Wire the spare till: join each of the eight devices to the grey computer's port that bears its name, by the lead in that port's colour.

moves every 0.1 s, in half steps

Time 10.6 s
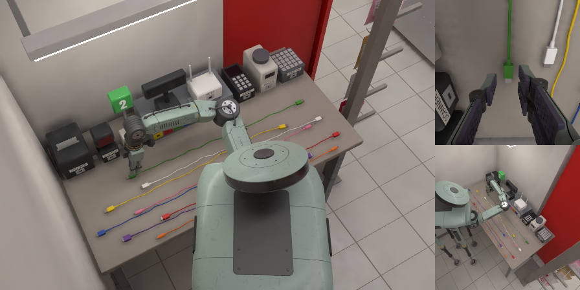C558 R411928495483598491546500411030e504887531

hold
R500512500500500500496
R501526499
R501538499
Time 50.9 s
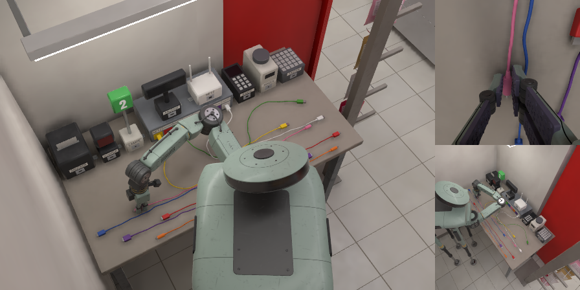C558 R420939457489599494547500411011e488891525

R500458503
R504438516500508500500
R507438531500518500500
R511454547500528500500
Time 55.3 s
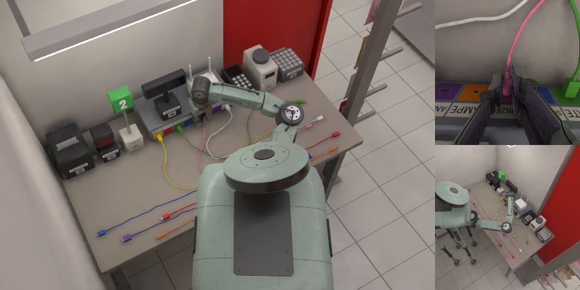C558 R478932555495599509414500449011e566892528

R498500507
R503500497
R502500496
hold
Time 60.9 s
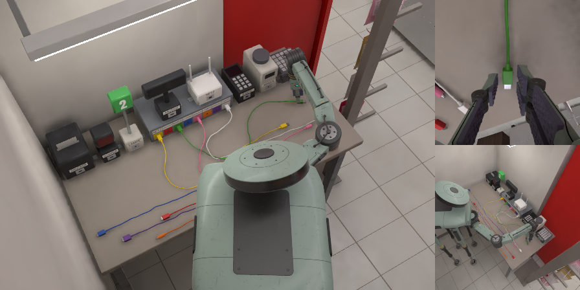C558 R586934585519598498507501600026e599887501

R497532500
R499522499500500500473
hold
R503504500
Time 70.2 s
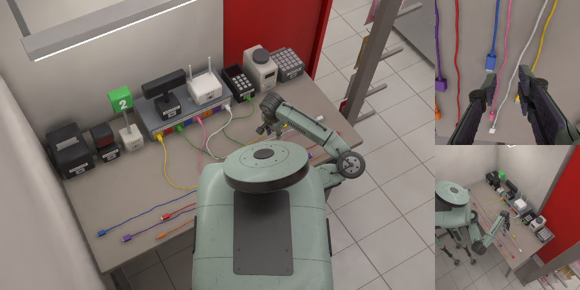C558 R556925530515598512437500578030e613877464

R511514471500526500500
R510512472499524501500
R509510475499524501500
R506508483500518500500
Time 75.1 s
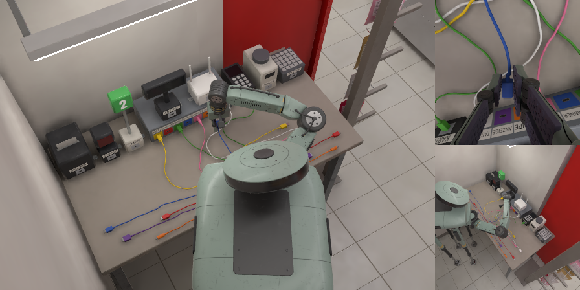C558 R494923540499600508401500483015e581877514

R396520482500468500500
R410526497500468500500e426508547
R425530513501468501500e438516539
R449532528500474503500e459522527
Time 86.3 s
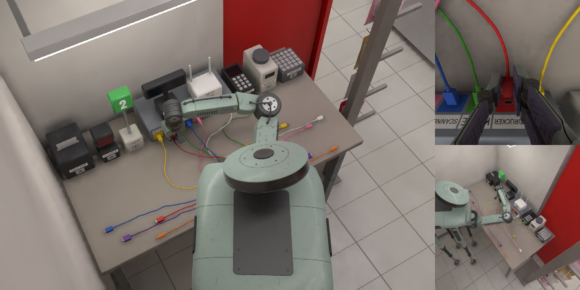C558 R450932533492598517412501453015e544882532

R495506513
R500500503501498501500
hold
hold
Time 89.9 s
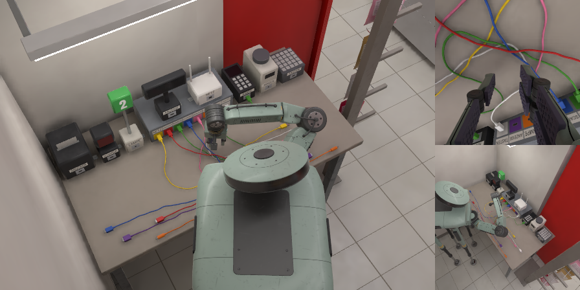C558 R498919518502598519401500514034e583875512

R612506492499536499500
R614504490499536499500e590510400
R612504492499536499500e587498382
R612504492499536499500e575502378
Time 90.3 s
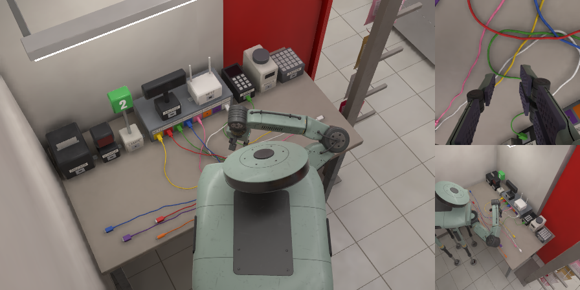C558 R521920516507598518408500539034e602878492

R612506492499536499500e564500369
R611506490499536499500e553502366
R611504490500536500500e537496360
R611504490501534499500e526504369
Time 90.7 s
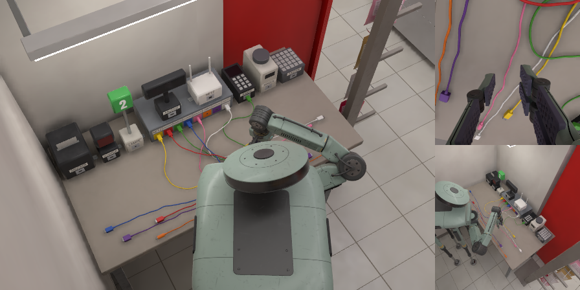C558 R545921514511598515421499561034e614879465

R609504491500534497500e515500377
R608504493499534499500e503496385
R605508493499534499500e500504402
R601512491501532499500e500522424
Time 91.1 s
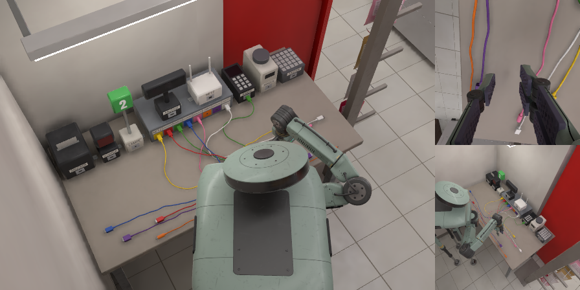C558 R567922513514598511438500578034e616880441

R594518492501530499500e497516432
R587520493500528497500e486490434
R574522494500524497500e485488448
R557520497500518497500e493500469
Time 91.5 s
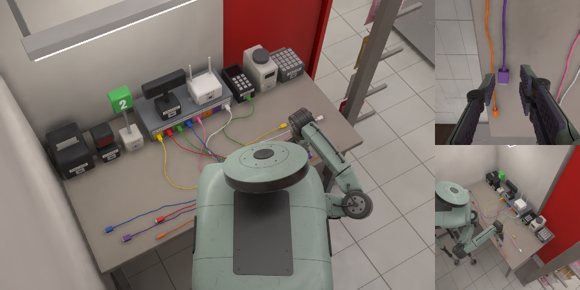C558 R584927511517598509454500589034e614881427

R534512498500510500500e498504483
hold
hold
hold
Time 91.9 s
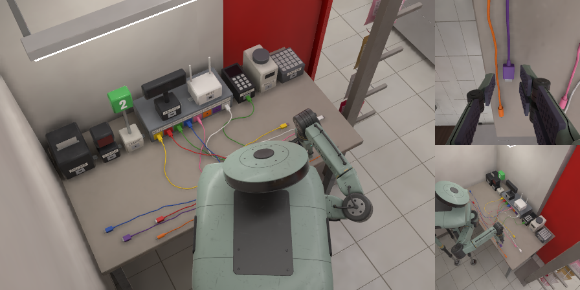C558 R586928511517598508456500590034e614882425

hold
hold
R499510501498500504493
R499522501495500510500
R499534501494500514500
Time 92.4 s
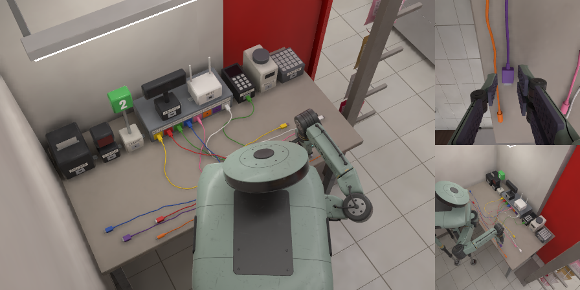C558 R586931511513599506456500590027e614883426

R499540501495500513500
R499538501495500507500
R499532501
R500518500500500500500
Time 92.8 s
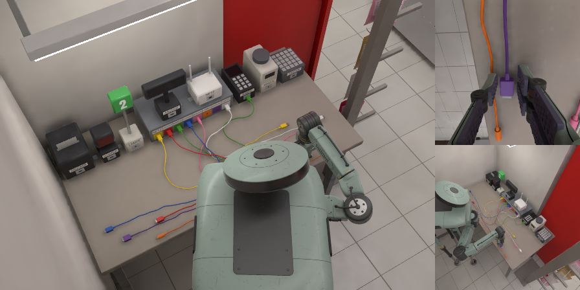C558 R586938512508600503456501590027e616888427

hold
hold
R500500500500500500472
hold
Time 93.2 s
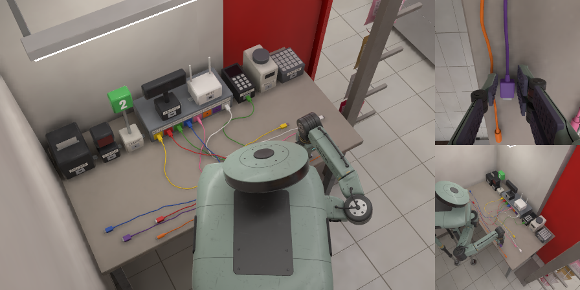C558 R586938511508600504456500590025e616889427

hold
hold
hold
hold
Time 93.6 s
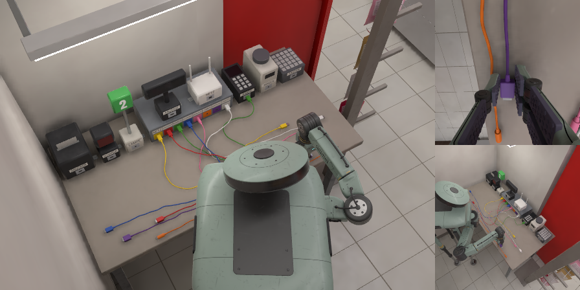C558 R586938511508600504456500590020e616889427

hold
hold
hold
hold
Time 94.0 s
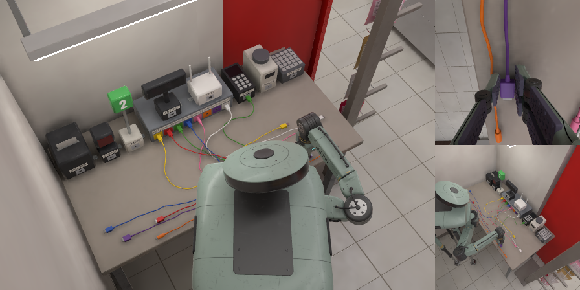C558 R586938511508600504456500590019e616889427

R499478501
R497456503
R487438515500490500500e495464521
R472438529500480500500
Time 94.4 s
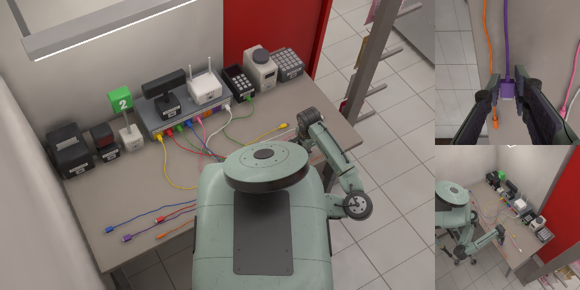C558 R584929513508600504452500588019e615885428

R459454544500472500500
R453478552500466500500
R447488557500462500500
R447490557500462500500
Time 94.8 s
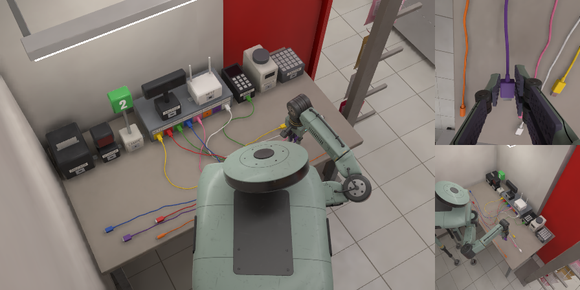C558 R574924524507600506432501574019e616881443

R445490556500462500500
R447490557501462501500e494494576
R448490556501462501500e489492573
R447490555500462500500e487494575
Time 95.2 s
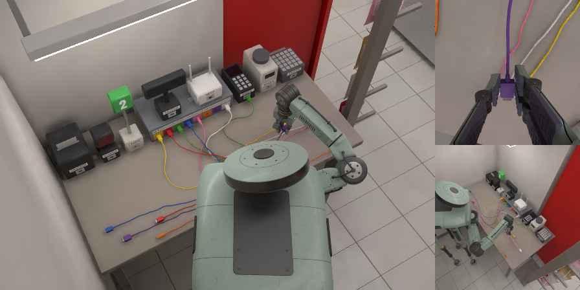C558 R563922536505600507415500553019e615879459

R444490554500462500500e483494576
R441492552501462501500
R439494546501462501500
R436496543503462500500
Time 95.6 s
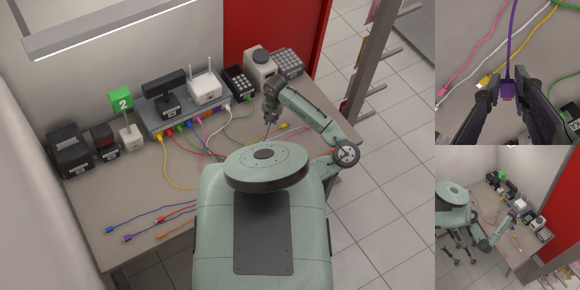C558 R551920546502600508404500527019e610879475

R431500537501464499500
R427504530500464500500e469498564
R418506524500462500500e466498564
R414510517501462501500e465502562
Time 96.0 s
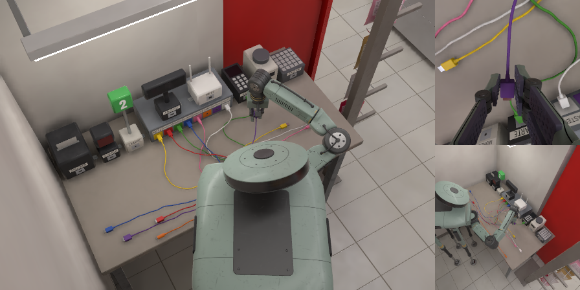C558 R535921552501600508400501501019e604878489

R405514509501462501500e461504564
R402518503501464501500e458508563
R401520502500462500500e454510565
R408522506500464500500e451510562
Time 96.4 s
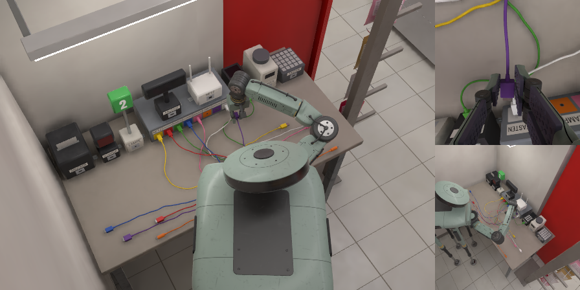C558 R514925553499600508404501474019e595880503

R424526515499468501500e454512553
R440530526500470503500
R458530534501474501500
R470528533501480501500
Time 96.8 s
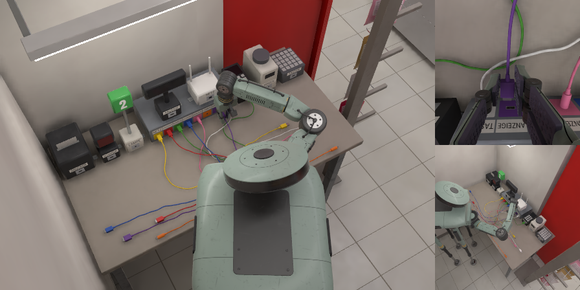C558 R503931558497600507411500455019e586883513

R485516522500488500500
hold
hold
hold
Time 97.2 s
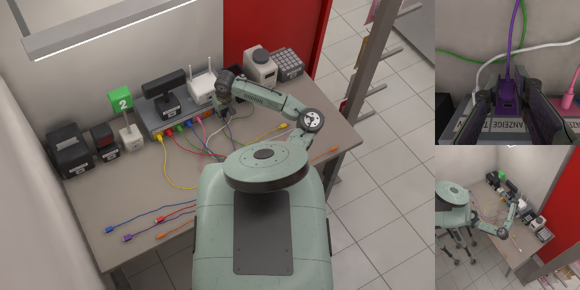C558 R502932560496600507412500452019e584885516

R500500500
R499500501
R494500508
R489498518500498500500
R486498524
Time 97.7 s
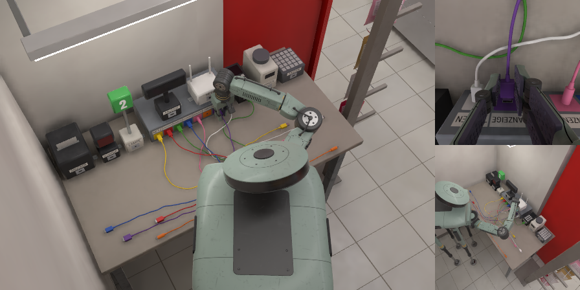C558 R500932562496600507413500451019e582885517

R486500524
R486500526
R485500531
R486502529
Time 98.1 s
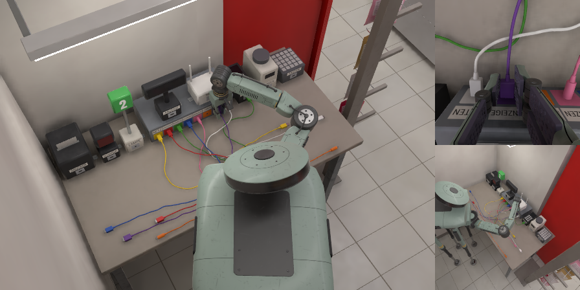C558 R499932565497600505413500451020e579885519

R491502519
R500500506e509492492
R506500492
R506500489
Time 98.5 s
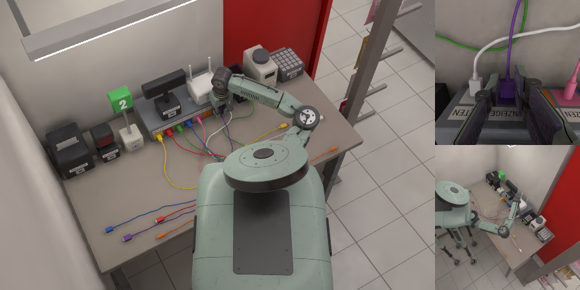C558 R499932564496600508413500451019e580884518

hold
hold
R503498492499500499510
hold
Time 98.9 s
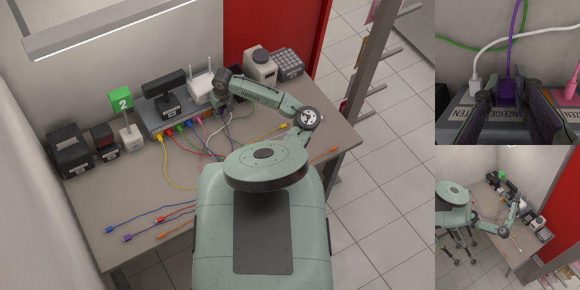C558 R499932564496600508413500451022e581884518

hold
hold
R501498499
R505480493
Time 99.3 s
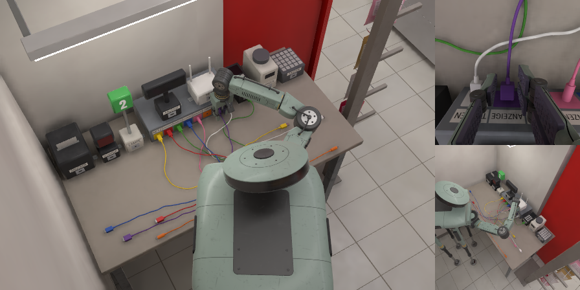C558 R500931563496600507413500451029e581884517

R508460485500502500500
R517448465500510500500
R530444447500518500497e531466460
R548454437500528500500e545466445
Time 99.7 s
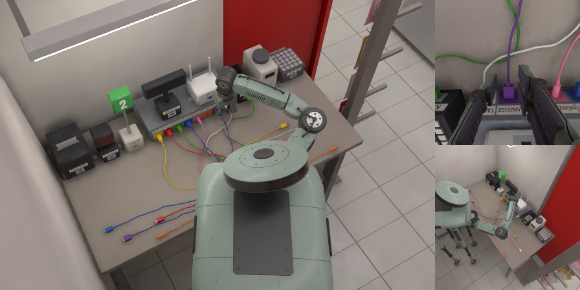C558 R504921555497600508409500459028e585879513

R561470436500534500500e553476437
R576486446500538500500e561488430
R585496459499538501500e559496426
R593502468499538501500
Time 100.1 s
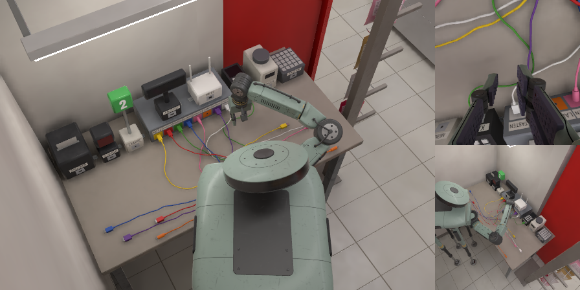C558 R520918545498600510401500485026e597876498

R597504473500538500500
R597506475499536499500
R600506473499538499500e546508414
R599506474500538500500e540508411
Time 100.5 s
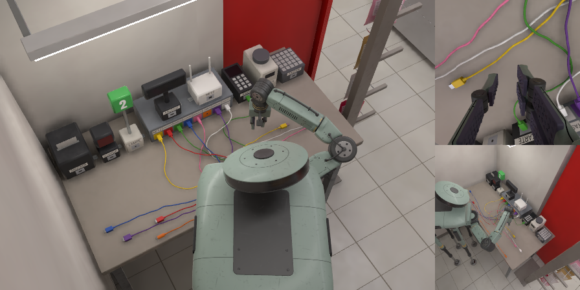C558 R541919539501600510401500511026e608879481

R599506474501538499500e536512412
R599506474501536499500e529514416
R599506474499536499500e523512419
R601506474499538499500e517510419
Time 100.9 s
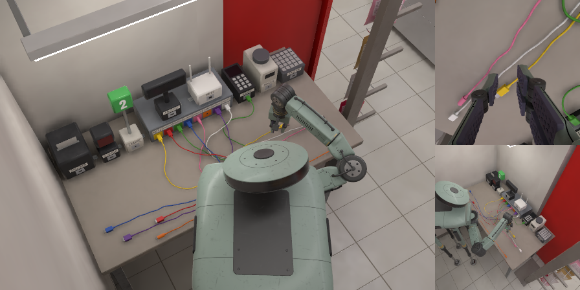C558 R561920534503599510407500537026e615882463

R599506474501538499500e513512423
R599506474501538499500e510512425
R597506475501536499500e503504429
R600506476499538499500e492476423
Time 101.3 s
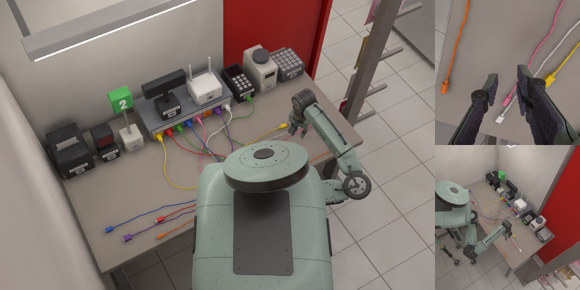C558 R582922529506599509420499561026e617884447

R596506474499536499500e489474429
R593508474500536497500e492490442
R592512475501534499500e496508452
R587516479501532499500e496508460
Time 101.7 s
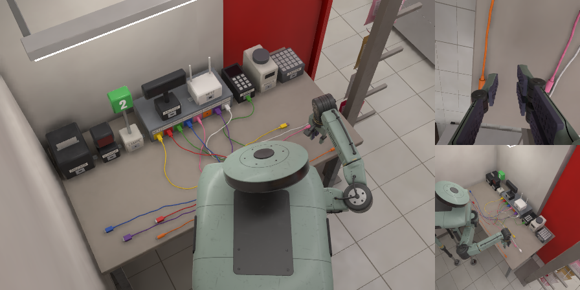C558 R601924524509599507438499578026e616882434

R581520479500530497500
R567522481500526497500
R554522485501522499500
R530514491
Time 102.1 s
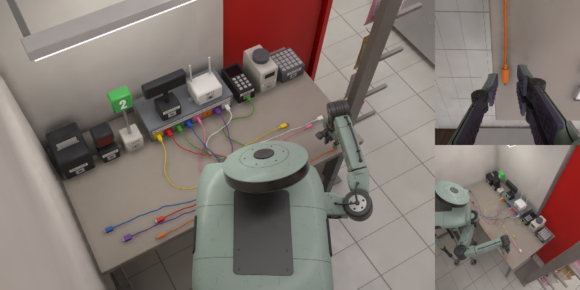C558 R615928520510599506453499588026e615885429

R511504498499504499500
hold
hold
R501514501500500500496
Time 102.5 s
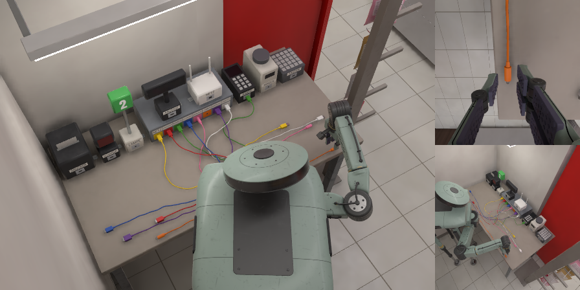C558 R615928520511599505453500588026e615885429

R503528503
R503538503500498500500
R501540501e503516494
R497536500e502512493
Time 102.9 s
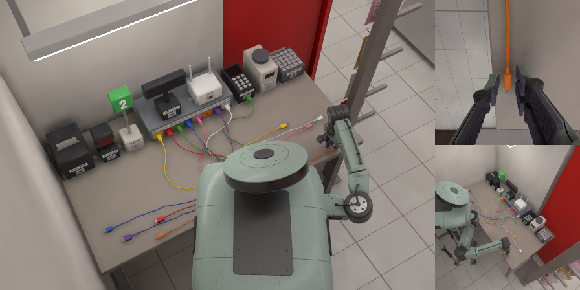C558 R615936521511599506453500588022e616888428

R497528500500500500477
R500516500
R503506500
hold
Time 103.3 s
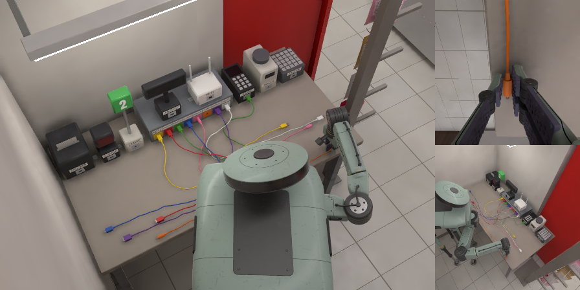C558 R615939521511599505453500588012e616890428

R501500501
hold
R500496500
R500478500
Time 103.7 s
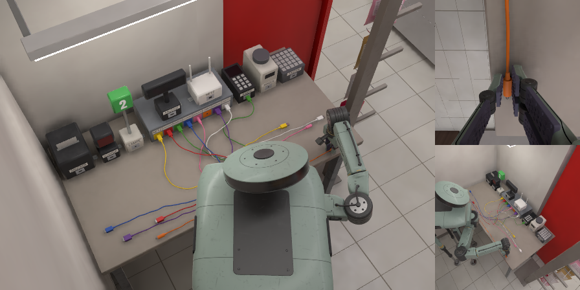C558 R615938521511599505453500588011e616890428

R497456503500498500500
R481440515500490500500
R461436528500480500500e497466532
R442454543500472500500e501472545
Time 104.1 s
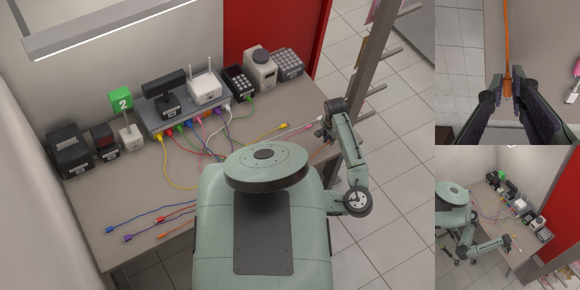C558 R610927525510599507445500583012e616885432

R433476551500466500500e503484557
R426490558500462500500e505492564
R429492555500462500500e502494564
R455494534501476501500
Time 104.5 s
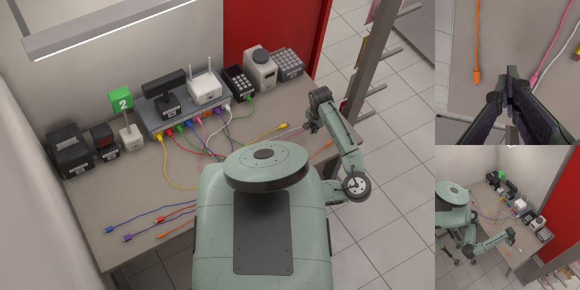C558 R596924536509599509425501566000e616882444

hold
hold
R516498491500504500527
R535500482500510500500
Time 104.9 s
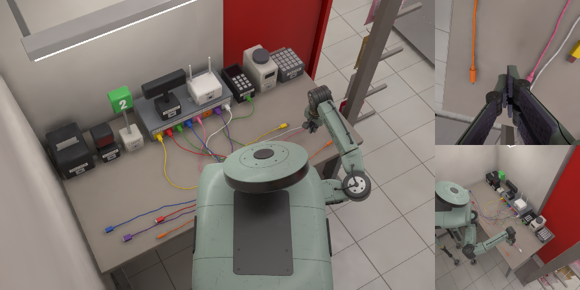C558 R597924535508599509426500567001e616882445

R558504468500516500500
R569512463500520500500e499510452
R564522466500518500500
R548526475500514500500
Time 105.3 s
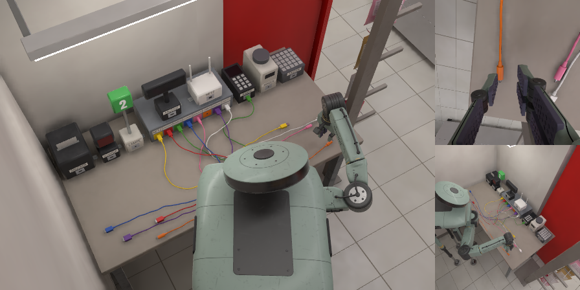C558 R610927528509599508434499575027e617885437

R526518487
hold
hold
hold
hold
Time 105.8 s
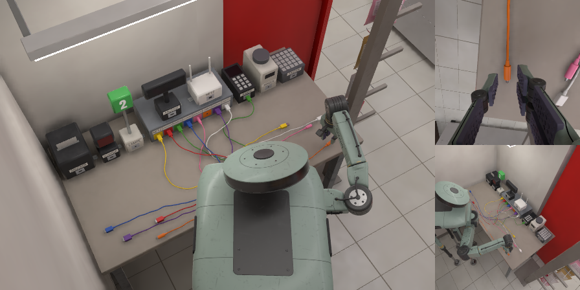C558 R612928527509599508436500577027e617886435

R500514500500500500496
R500528500
R500538500
R500540500e503514497
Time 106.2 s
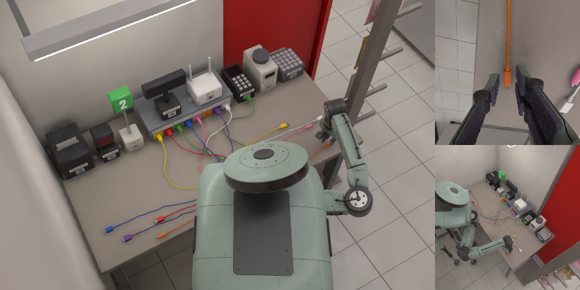C558 R612934527509599508436500577023e617889434

R500536500
R500528500
R500516500
hold
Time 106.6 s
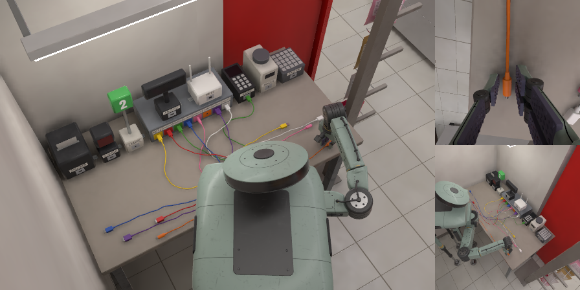C558 R612939527509599508436500577023e618891434

R500500500
R500500500500500500477
hold
hold
hold
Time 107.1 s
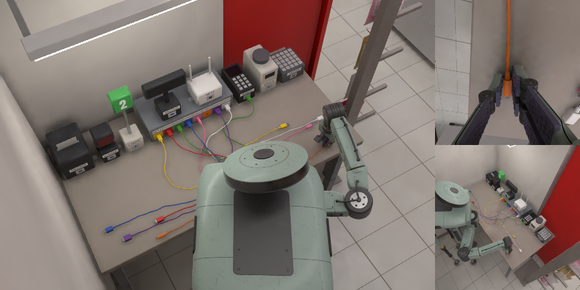C558 R612939527509599508436500577012e618891434

hold
hold
hold
hold
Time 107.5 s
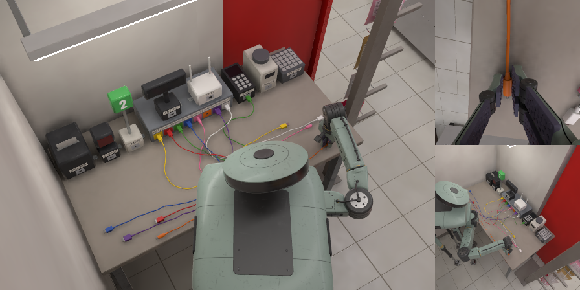C558 R612939527509599508436500577011e618891434

hold
hold
hold
hold
R500478500
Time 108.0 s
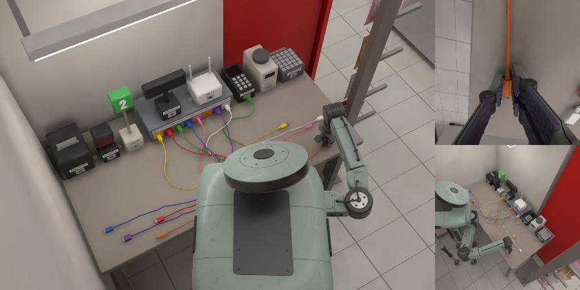C558 R612939527509599508436500577011e618891434

R497456503
R478438515500490500500
R458438528500480500500e496466537
R437454544499470499500e497468552
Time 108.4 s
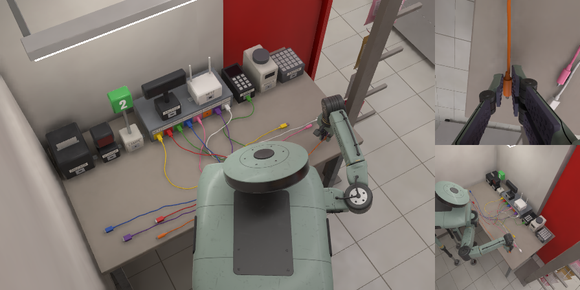C558 R608928530509599509431500572011e617886438

R426474552500466500500e499482564
R421486556500462500500e500494571
R417488558501462501500e496490572
R419488556501462501500
